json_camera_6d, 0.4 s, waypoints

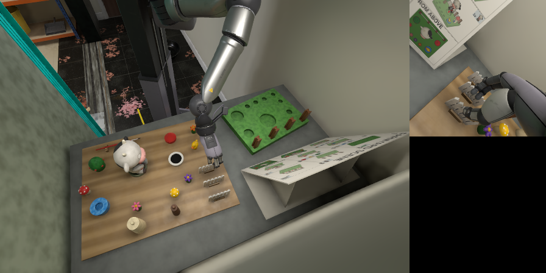R 34 76 668, 0 53 85, 34 79 -50, 24, tips 13 22 104, 20 58 105, 5 58 105, -8 34 55. Base. Camera 702, 1 -54 -84
{"arm": {"position": [0.034, 0.076, 0.668], "rotation": [0.940, -0.291, 0.179, 0.341, 0.795, -0.502], "gripper": 0.024, "thumb": [0.013, 0.022, 0.104], "index": [0.020, 0.058, 0.105], "middle": [0.005, 0.058, 0.105], "ring": [-0.008, 0.034, 0.055]}, "base": [0.000, 0.000, 0.000]}

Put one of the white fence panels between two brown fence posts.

{"arm": {"position": [0.014, 0.090, 0.671], "rotation": [0.944, -0.280, 0.177, 0.331, 0.798, -0.504], "gripper": 0.024, "thumb": [0.013, 0.022, 0.104], "index": [0.020, 0.058, 0.105], "middle": [0.005, 0.057, 0.105], "ring": [-0.008, 0.034, 0.055]}, "base": [0.000, 0.000, 0.001]}
